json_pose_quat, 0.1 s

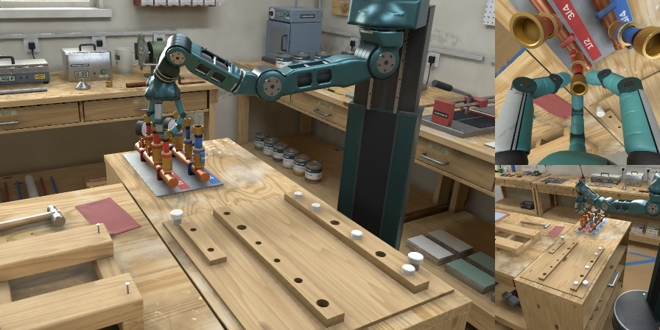R 496 -465 174, 0 3 -100, 13 99 3, 27, tips 0 -20 151, 19 11 152, -20 11 152. Base. Camera 1510 380 594, -81 -46 -37, -50 87 3
{"arm": {"position": [0.496, -0.465, 0.174], "rotation": [0.001, -0.063, -0.998, -0.015], "gripper": 0.027, "thumb": [0.000, -0.020, 0.151], "index": [0.019, 0.011, 0.152], "middle": [-0.020, 0.011, 0.152]}, "base": [0.000, 0.000, 0.000]}

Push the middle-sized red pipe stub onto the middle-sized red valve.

{"arm": {"position": [0.505, -0.457, 0.195], "rotation": [0.001, -0.054, -0.998, -0.015], "gripper": 0.055, "thumb": [0.000, -0.035, 0.152], "index": [0.032, 0.018, 0.152], "middle": [-0.032, 0.018, 0.153]}}
